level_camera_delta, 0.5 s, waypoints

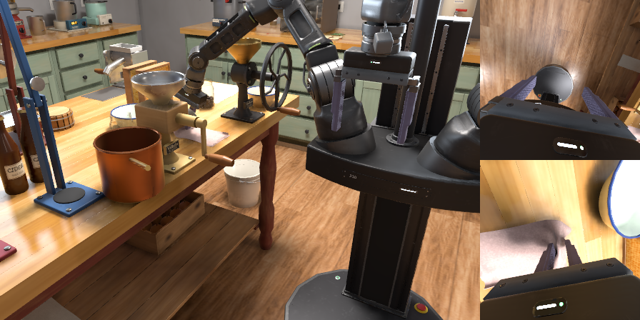R -208 536 1378, -27 95 16, -82 -31 48, 26. L 239 281 690, 0 100 0, -86 0 51, 110. Camera 1427, 0 45 89, 100 0 0

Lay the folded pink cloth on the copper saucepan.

R525460487498500497482 L500500500500500500500
